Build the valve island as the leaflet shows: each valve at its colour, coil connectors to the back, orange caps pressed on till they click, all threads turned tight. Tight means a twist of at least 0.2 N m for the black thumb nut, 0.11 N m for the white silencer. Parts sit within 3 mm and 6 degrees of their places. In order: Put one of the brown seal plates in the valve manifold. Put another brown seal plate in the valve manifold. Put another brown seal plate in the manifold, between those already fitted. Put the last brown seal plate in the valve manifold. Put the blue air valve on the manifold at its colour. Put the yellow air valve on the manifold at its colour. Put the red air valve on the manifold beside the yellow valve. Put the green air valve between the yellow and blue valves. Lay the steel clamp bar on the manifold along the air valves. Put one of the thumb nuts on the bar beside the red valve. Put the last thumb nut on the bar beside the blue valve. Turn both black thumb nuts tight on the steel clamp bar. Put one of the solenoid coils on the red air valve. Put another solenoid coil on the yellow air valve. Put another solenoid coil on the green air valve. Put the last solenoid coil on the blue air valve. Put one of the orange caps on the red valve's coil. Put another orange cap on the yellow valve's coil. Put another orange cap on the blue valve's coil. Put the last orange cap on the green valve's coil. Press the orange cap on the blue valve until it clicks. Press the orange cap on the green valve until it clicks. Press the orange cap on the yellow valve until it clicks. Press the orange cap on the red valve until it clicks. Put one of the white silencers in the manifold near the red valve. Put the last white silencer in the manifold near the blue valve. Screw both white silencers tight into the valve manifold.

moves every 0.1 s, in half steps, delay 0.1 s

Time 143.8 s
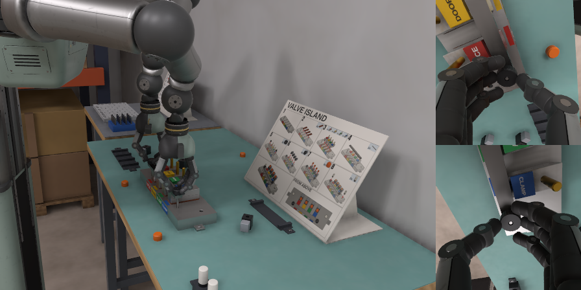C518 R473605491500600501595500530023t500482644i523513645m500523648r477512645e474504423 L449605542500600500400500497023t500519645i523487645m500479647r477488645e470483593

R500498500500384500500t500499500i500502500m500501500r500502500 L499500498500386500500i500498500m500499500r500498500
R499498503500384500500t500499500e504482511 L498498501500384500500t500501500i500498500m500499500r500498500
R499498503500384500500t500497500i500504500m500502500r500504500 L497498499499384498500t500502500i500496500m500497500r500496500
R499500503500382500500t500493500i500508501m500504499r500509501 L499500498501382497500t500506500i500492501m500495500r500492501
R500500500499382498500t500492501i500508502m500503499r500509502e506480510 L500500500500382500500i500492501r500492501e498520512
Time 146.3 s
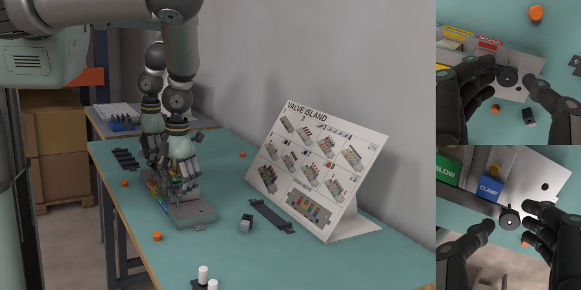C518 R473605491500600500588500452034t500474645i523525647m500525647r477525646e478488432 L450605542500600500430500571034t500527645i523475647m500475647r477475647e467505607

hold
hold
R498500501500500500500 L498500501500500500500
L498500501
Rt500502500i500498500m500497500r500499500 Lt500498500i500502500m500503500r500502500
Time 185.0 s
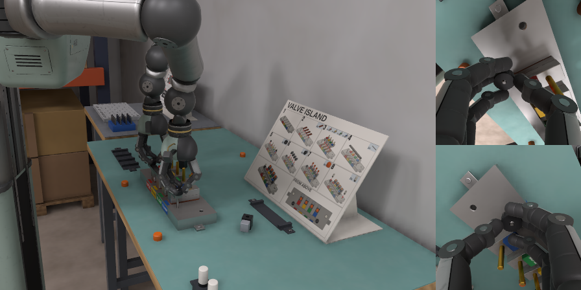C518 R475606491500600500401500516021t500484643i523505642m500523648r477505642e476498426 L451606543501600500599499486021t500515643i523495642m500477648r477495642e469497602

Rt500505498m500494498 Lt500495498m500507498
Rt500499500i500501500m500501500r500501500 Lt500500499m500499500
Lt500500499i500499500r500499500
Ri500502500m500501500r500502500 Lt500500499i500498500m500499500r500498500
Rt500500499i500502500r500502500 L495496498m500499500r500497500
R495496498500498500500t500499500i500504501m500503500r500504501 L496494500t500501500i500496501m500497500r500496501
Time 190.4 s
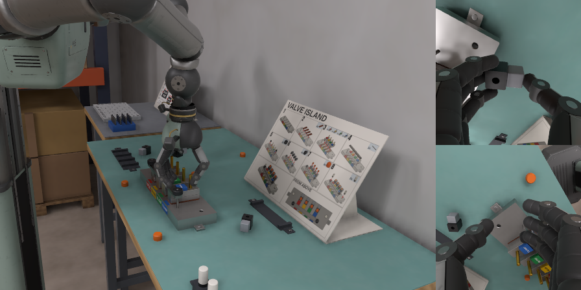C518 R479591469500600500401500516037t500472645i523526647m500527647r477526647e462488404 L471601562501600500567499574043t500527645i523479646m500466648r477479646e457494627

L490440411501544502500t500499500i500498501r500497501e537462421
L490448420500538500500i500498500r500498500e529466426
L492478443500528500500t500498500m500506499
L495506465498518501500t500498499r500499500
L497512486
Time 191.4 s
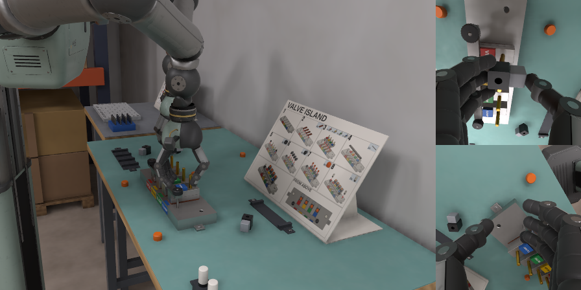C518 R479591469500600500401500516037t500472645i523526647m500527647r477526647e462488404 L468591540500600500589500545043t500529645i523477646m500469647r477476646e467486605

L499500503r500501500
Lt500494499
L497498503
Lm500509498
Lt500495499i500499500r500499500
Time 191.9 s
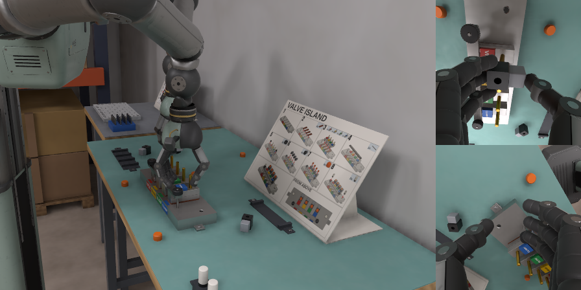C518 R479591469500600500401500516037t500472645i523526647m500527647r477526647e462488404 L468592540500600500589500545043t500529645i523478646m500468647r477478646e467487605

Lm500508498
L498502501500502500500t500496499
L498508501500506500500m500508499
L498514501500506500500t500495499m500509498
L498516501t500494499m500510498
L498516501i500501500r500501500
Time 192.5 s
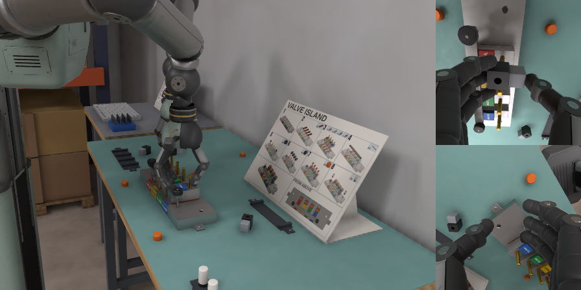C518 R479591469500600500401500516037t500472645i523526647m500527647r477526647e462488404 L468594540500600500591500542043t500529645i523477646m500468647r477477646e467488605

L496516501t500493499
L496520501
L496528501
L496534501t500494499i500499500m500508499r500499500
L498536501m500507499
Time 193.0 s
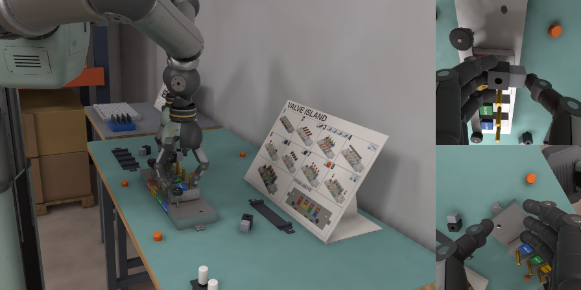C518 R479591469500600500401500516037t500472645i523526647m500527647r477526647e462488404 L469601540500600500591500542043t500529645i523478646m500469647r477478646e468492604

L496526501t500495499
L496512501i500499500
hold
Lm500508499
Lt500494499
R505502502500510500500t500496500i500504500m500503500r500504500 Lt500497499m500504499
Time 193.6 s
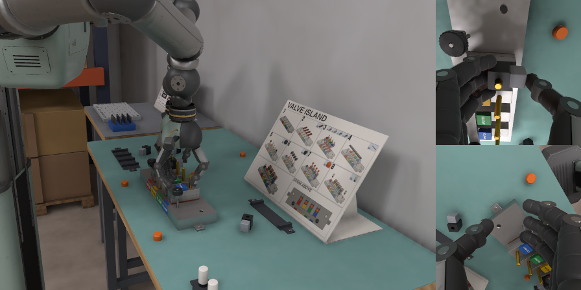C518 R479591469500600500401500516037t500472645i523526647m500527647r477526647e462488404 L468605540500600500591500542043t500530645i523477646m500469647r477477646e468496604

R517510506500526500500t500493500i500507500m500507500r500508500 Lt500499500m500499500
R534520510500548500500t500490500i500510500m500510500r500510500 Lt500501500r500499500
R553528513500570500500t500489500i500511500m500511500r500511500 L498500501i500499500m500499500
R564534515500586500500e529520536 Lt500501500i500498500m500499500r500498500
R571538517500594500500m500504500 Lt500501500i500498500m500498500r500498500
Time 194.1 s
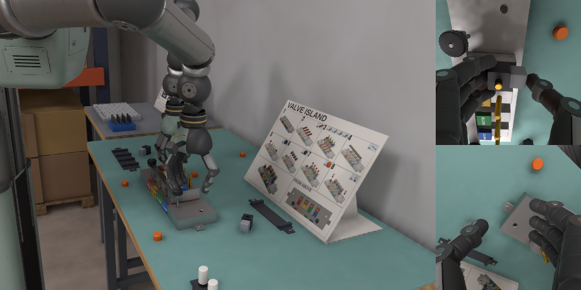C518 R487595471500600501413500549055t500464645i523536647m500536647r477536647e465492407 L468605540500600500591500542046t500531645i523476646m500468647r477476646e468496603

R574540518500596500500 Lt500505500i500494500m500495500r500494500
R574542518500600500500 L496498501t500508500i500489501m500493500r500489501
R571538517499598498500 L498486501t500510500i500486501m500490500r500487501
R566536514499590498500 L498472501i500490500m500494499
R555530513499576498500 L496456512m500498500r500494500
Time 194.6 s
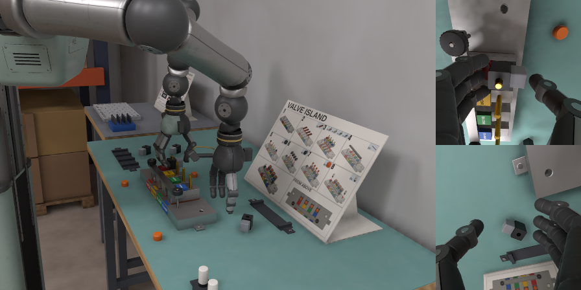C518 R508607475499600500487500599063t500459645i523540647m500540647r477540647e473501419 L469604540500600500591500542059t500537645i523466647m500461647r477466647e468495603

R540522510499558498500e517522538 L495442530m500501500
R523510508499534498500 L495448558i500499500m500502500e473458556
R509500505 L494468588
L494484608
R496498501500500500500 L491492613
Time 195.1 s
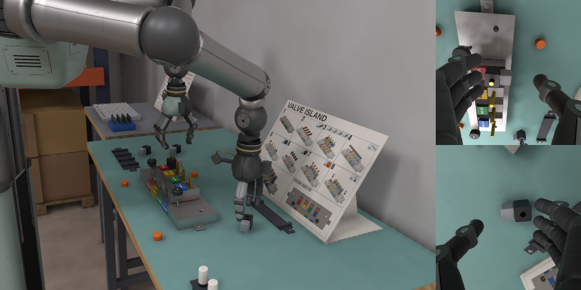C518 R518612478500600500532500595063t500459645i523540647m500540647r477540647e476506427 L468593552500600500591500542065t500542645i523461647m500459647r477460647e462486617

L493492613
L494492608e426490584
L495492605
L494492597
L493494580
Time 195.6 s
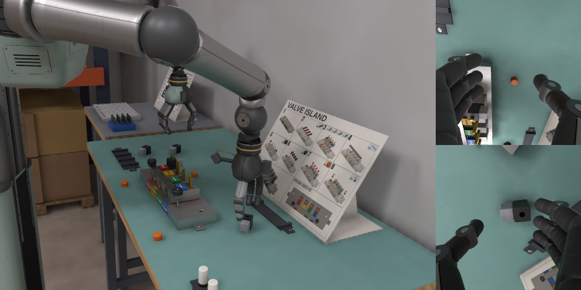C518 R518612478500600500532500595063t500459645i523540647m500540647r477540647e476506427 L467591583500600500591500542065t500542645i523460647m500460647r477460647e441484643

L496496560
L497498536
L498498512
hold
hold
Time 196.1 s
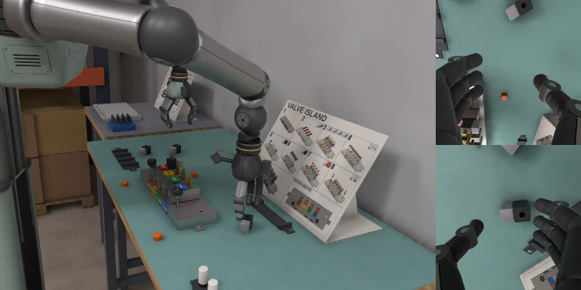C518 R518612478500600500532500595063t500459645i523540647m500540647r477540647e476506427 L466590597500600500591500542065t500542645i523460647m500460647r477460647e429486652

hold
hold
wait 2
L499498498
hold
hold
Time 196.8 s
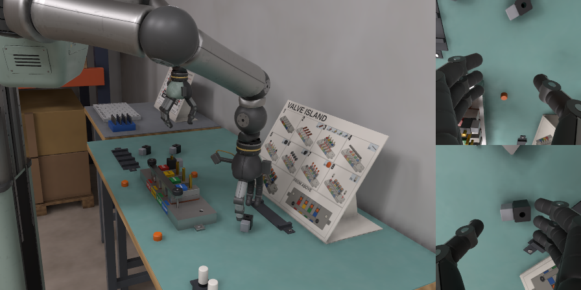C518 R518612478500600500532500595063t500459645i523540647m500540647r477540647e476506427 L466590597500600500591500542065t500542645i523460647m500460647r477460647e429486651

L497498499
R498502501
R504518505
R510536509499498498500
R509542507
R503538501
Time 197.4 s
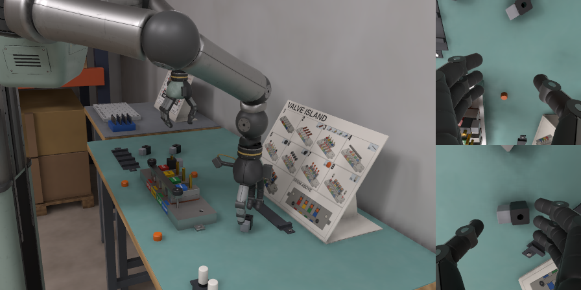C518 R519616479500600500532500595063t500459645i523540647m500540647r477540647e477509429 L466590597500600500591500542065t500542645i523460647m500460647r477460647e430486651

R497522499
hold
R497498499
hold
Rt500502500i500498500m500498500r500498500
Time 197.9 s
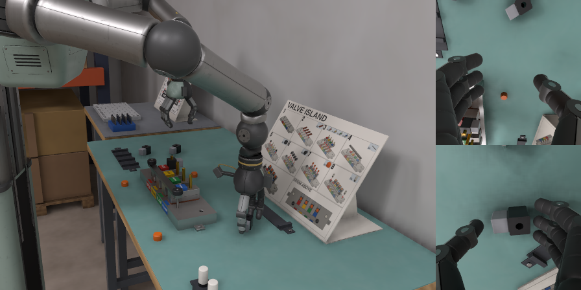C518 R520622480500600500531500595063t500459645i523540647m500540647r477540647e477512431 L466590597500600500591500542065t500542645i523460647m500460647r477460647e429486651

Rt500505500i500495500m500495500r500495500
Rt500509500i500491500m500491500r500491500
Rt500511500i500489500m500489500r500489500
Rt500502500i500499500m500499500r500499500
Rt500511498i500494499m500494499r500494499
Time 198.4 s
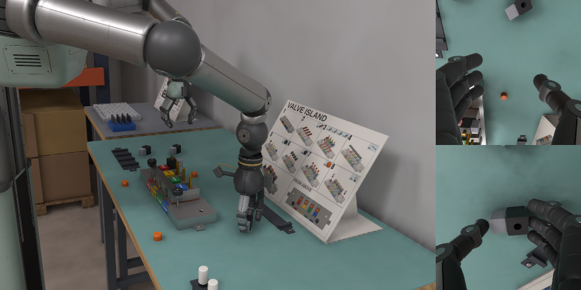C518 R520622480500600500531500595046t500467645i523531647m500531647r477531647e477512431 L466590597500600500591500542065t500542645i523460647m500460647r477460647e429486651

Rt500520495i500490498m500489498r500490498
Rt500527491i500485496m500484496r500485496
R497494499t500523492i500489497m500483496r500489497
R496478501500496500500t500518494i500492499m500478495r500492499
R491460510500488500500t500511497i500498500m500479496r500498500
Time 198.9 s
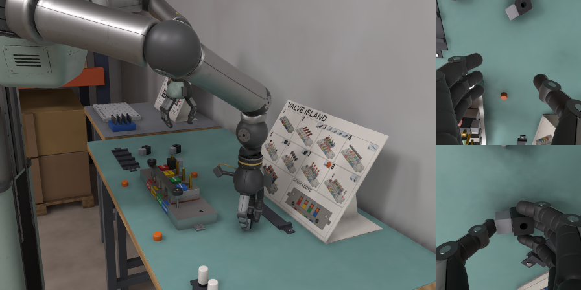C518 R519621480500600500531500595041t500478643i523518643m500536647r477518643e477512431 L466590597500600500591500542065t500542645i523460647m500460647r477460647e430486651

R477452539500460500500t500506499i500502501m500481497r500502501
R458452568500430500500t500503500i500505502m500484498r500505502
R446452586500412500500t500501500i500506502m500486498r500506502e516462541
R439452591500402500500t500501500i500506502m500488498r500505502e518456551
R434454589500400500500t500501500r500504501e518456555
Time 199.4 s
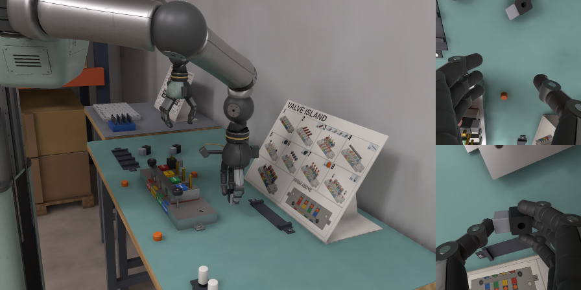C518 R510609495501600500475500597043t500474644i523521645m500534648r477521645e479504435 L466590597500600500591500542065t500542645i523460647m500460647r477460647e429486651

R432454583500400500500t500501500i500503501m500491499r500503501
R429456576498400501500t500501500i500502500r500503500
R426454573501400502500
R424456567501402502500t500503499r500501500e503458557
R420454564500400500500t500505499m500491498r500499500e500454565
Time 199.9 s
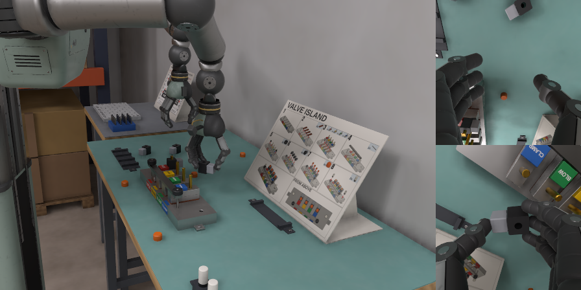C518 R491597517500600500406500535043t500470645i523525646m500531648r477525646e482492449 L466590597500600500591500542065t500542645i523460647m500460647r477460647e429486651

R421458555500404500500t500508498i500499500r500498500e497456557
R431466547500414500500t500509498i500498500m500490498
R450492531500440500500
R471516514501466502500t500507498m500491498
R488518503501486502500t500506499
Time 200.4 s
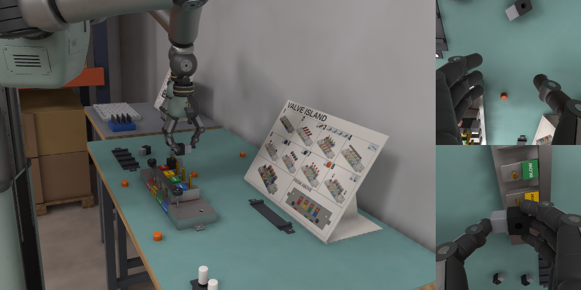C518 R473590530501600500408500462042t500471645i523523646m500531648r477523646e481482464 L466590597500600500591500542065t500542645i523460647m500460647r477460647e430486651

Rt500505499i500501500m500492498r500501500
Rt500504499
Rt500503499i500502500
Rr500501500
Rt500505499i500500499m500491498
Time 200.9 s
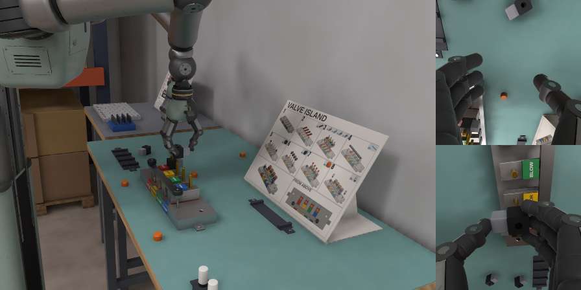C518 R473592530500600500409500458043t500470645i523524646m500531647r477524646e482484465 L466590597500600500591500542065t500542645i523460647m500460647r477460647e430486651

Rt500509498i500498499m500490498r500499499
R498498494t500511497i500497499m500489498r500497499
hold
hold
R497498499t500508498
Ri500500501m500490498
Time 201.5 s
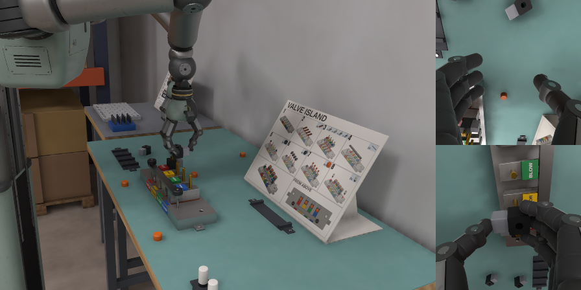C518 R473592530500600500409500458042t500472645i523522645m500532647r477522645e482484465 L466590597500600500591500542065t500542645i523460647m500460647r477460647e430486651

R497502499t500507499i500501501r500501501
R497510497500502500500t500506499
R499514496r500501500
R499516498t500505499i500501500m500491498
R499514498t500504499r500501500
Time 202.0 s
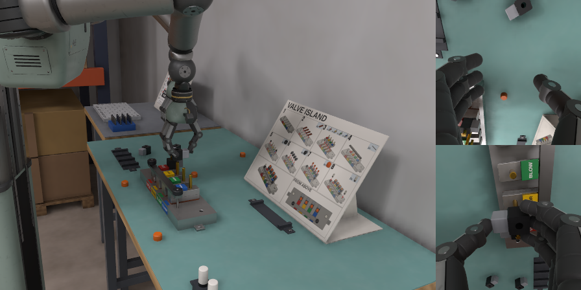C518 R473594530500600500409500459043t500472645i523523646m500532647r477523646e482485466 L466590597500600500591500542065t500542645i523460647m500460647r477460647e430486651

R497514497
R497520497
R499528496t500506499m500490498
R499534498t500507499i500499500m500489498r500499500
R497536499
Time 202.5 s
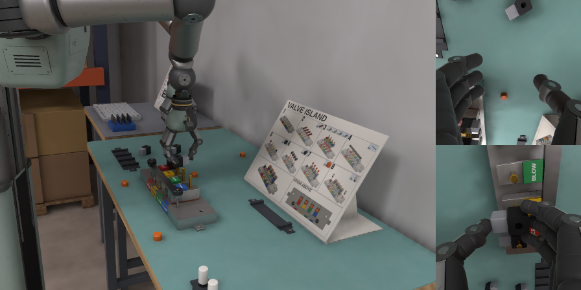C518 R473600530500600500409500459043t500471645i523524646m500531647r477524646e482490467 L466590597500600500591500542065t500542645i523460647m500460647r477460647e430486651

R497528499
Rm500491498
R499500496t500505499i500501500r500501500
Rt500504499m500492499
Ri500502500r500502500
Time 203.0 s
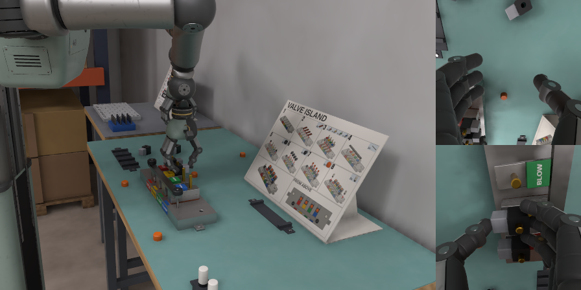C518 R473606530500600500409500459043t500471645i523523646m500532647r477523646e483494468 L466590597500600500591500542065t500542645i523460647m500460647r477460647e430486651

Rt500502499i500501500m500496499r500501500 L496504506500494500500
Rt500501500i500499500m500500499r500499500 L492516518500482500500
R497498499t500499500i500499500m500501500r500499500 L489530537500468500500
Ri500501500r500501500 L484546558500452500500e454540529
Rt500499500m500501500 L478558569500442500500e444550531
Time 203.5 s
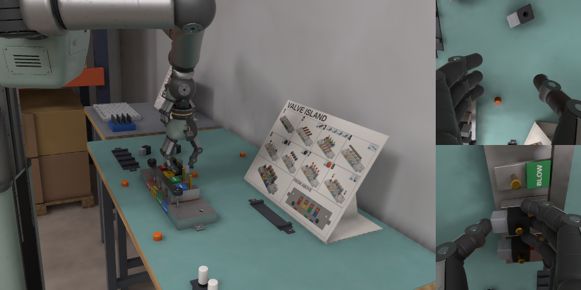C518 R473606530500600500409500459045t500470645i523523646m500533647r477523646e483494468 L465594602500600500584500554065t500542645i523460647m500460647r477460647e426489654

Rt500499500i500502500m500501500r500502500e500504500 L478562569502442499500e446548526
Rt500495500i500505500m500504500r500505500 L483556554502454499500
Rt500492500i500511501m500507500r500511501 L491548527500474500500
R500486496t500490500i500513501m500509500r500513501e499486503 L497532508500490500500
R500468496i500511500r500511500
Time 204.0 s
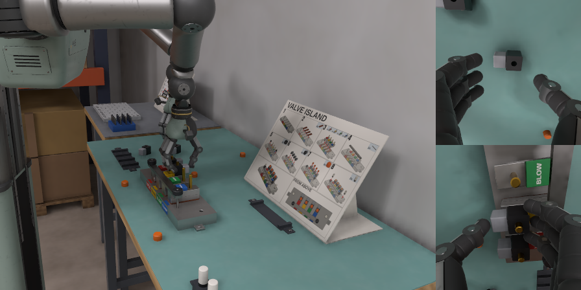C518 R472606530500600500409500459053t500466645i523529646m500537647r477529646e483494467 L461610617500600500553501585065t500542645i523460647m500460647r477460647e415499659

R507458480m500503500 L497500497501500497500
R522462446m500500499
R537470416m500498500
R547480397m500498500
R552486389e485480403
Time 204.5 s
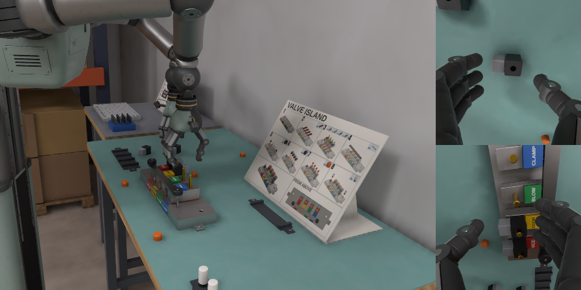C518 R478597520500600500409500459065t500459645i523540646m500542647r477540646e482486456 L461612618500600500552500586065t500542645i523460647m500460647r477460647e415500659

R552488389e478478403
R551488391e473480412
R550488389 L498498501
R550486389
R550488389
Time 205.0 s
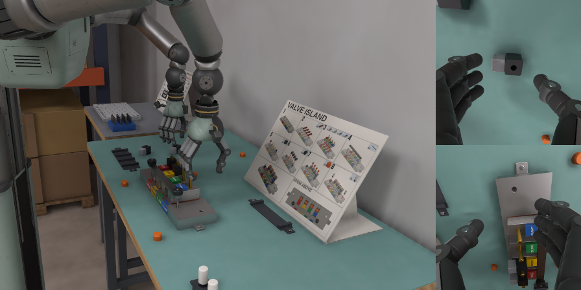C518 R493594490500600500409500459064t500459645i523540646m500540647r477540646e475481429 L461612618500600500552500586065t500542645i523460647m500460647r477460647e414500659

R551488391e465512428
R548488395
R540492411
R529492437
R516494464e492508486
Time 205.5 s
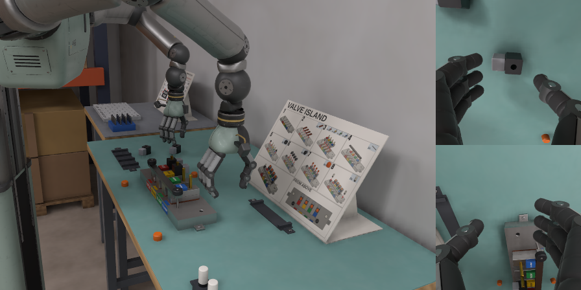C518 R507591462500600500409500459064t500459645i523540646m500540647r477540646e466482411 L461611617500600500552500586065t500542645i523460647m500460647r477460647e415500659

R505496485
hold
hold
hold
hold
L497520497500498500500
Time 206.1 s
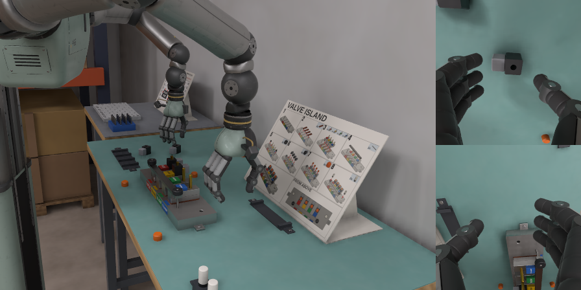C518 R509590457500600500409500459064t500459645i523540646m500540647r477540646e464483408 L461612618500600500552500586065t500542645i523460647m500460647r477460647e415500659

L495540498
L496544500500498500500
L497534499
L497520499
hold
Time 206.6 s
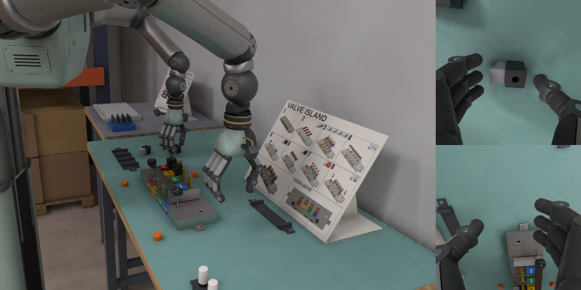C518 R509590457500600500409500459064t500459645i523540646m500540647r477540646e464483408 L461620617500600500550500586065t500542645i523460647m500460647r477460647e418503658

hold
hold
Lt500497500i500504500m500504500r500504500
Lt500493500i500507500m500507500r500507500
Lt500490500i500510500m500510500r500510500
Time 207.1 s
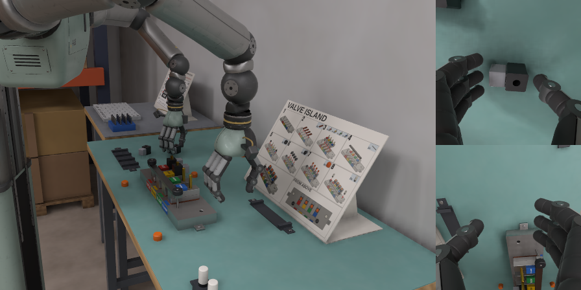C518 R509590457500600500409500459064t500459645i523540646m500540647r477540646e464483408 L461621617500600500550500586062t500541645i523462647m500462647r477462647e418504658

Lt500488500i500511500m500511500r500511500
Lt500496499i500502500m500502500r500502500
Lt500488497i500505499m500505499r500505499
Lt500480493i500509497m500510497r500509497
Lt500476492i500512497m500515497r500512497
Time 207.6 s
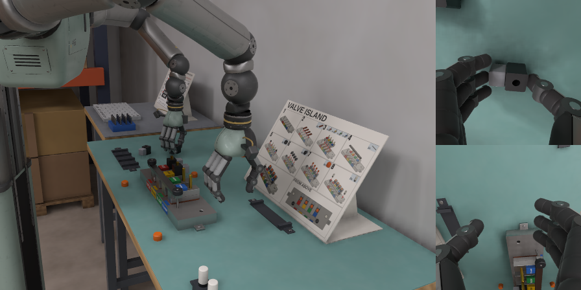C518 R509590457500600500409500459064t500459645i523540646m500540647r477540646e464483408 L461621617500600500550500586043t500529644i523472646m500469647r477472646e418504658

L497488499t500482494i500508498m500517496
L499468498500502500500i500507499m500523495r500507499
L501450482500520500500t500490497i500503500m500519496r500503500
L506440455500548500500t500493499i500499501m500517497r500499501
L512446428500574500500t500496500i500496502m500515498r500496502
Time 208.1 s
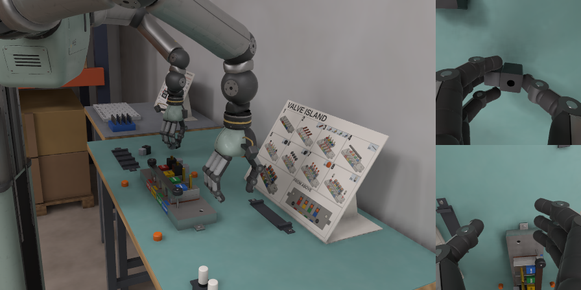C518 R509590457500600500409500459064t500459645i523540646m500540647r477540646e464483408 L461614615500600500560500580042t500524643i523484644m500465647r477484644e417502659

L515462414500588500500t500498500i500495502m500514498r500495502e575478461
L517472407501594502500t500499500i500495501m500512498r500495501
L516474405501598502500t500499500i500496501m500510499r500496501
L515476408500598500500t500499500r500497501
L515476408498600501500i500498501m500508499e578478436
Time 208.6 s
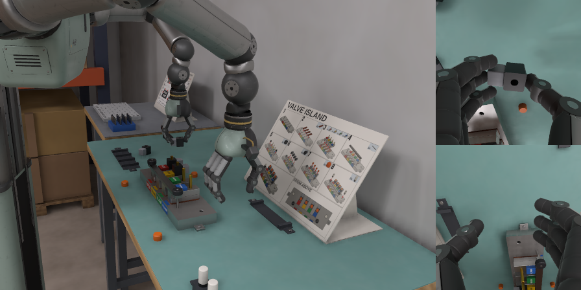C518 R509590457500600500409500459064t500459645i523540646m500540647r477540646e464483408 L466605591500600500600500506043t500529645i523478646m500468647r477477646e435496649

L515474408498600501500r500498500
L515474408500598500500m500506499
L517476407500596500500i500499500
L516476405498598501500e559478416
L515476408498598501500m500507498e551474417
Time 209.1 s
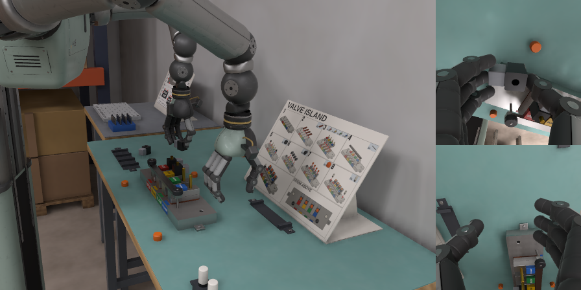C518 R509590457500600500409500459064t500459645i523540646m500540647r477540646e464483408 L471598565500600501564501423043t500530645i523476647m500469648r477475646e455491629

L516476410497598499500t500496499i500501499m500509498r500501500e544474411
L514476410497598499500
L514474410500598500500t500494499
L516474410500596500500i500501500m500509498r500501500
L516476410498596501500
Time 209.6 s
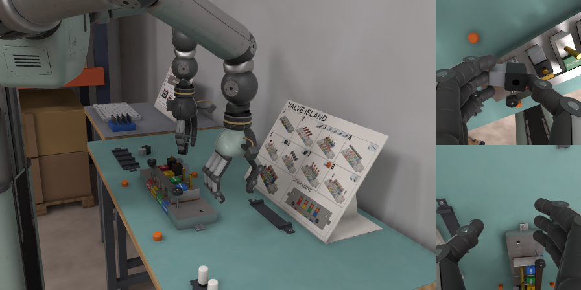C518 R509590457500600500409500459064t500459645i523540646m500540647r477540646e464483408 L475592539500600501475501403043t500530645i523477646m500469647r477476646e467484605

L515478414498596501500
L513480419499590498500m500508498
L511492435497572499500t500495499i500499500e502482424
L504514462498544501500m500507499e502502452
L500522485499520498500t500496499
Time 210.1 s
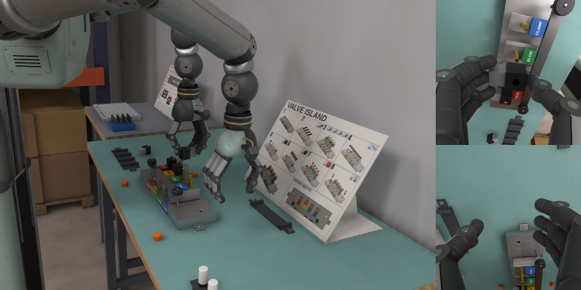C518 R509590456500600500409500459064t500459645i523540646m500540647r477540646e464483408 L479589518500600500414500450043t500530645i523477646m500469647r477477646e470477582

L499512498499506498500
Lm500508498
Lm500509498
L496498501
Lt500494499
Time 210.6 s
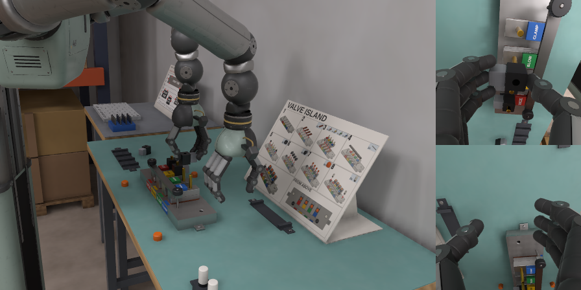C518 R509590457500600500409500459064t500459645i523540646m500540647r477540646e464483408 L480591517500600500411500454043t500530645i523477646m500469647r477477646e470479578

Li500501500
L497498503
hold
L497498503m500508499
hold
Lt500495499i500499500
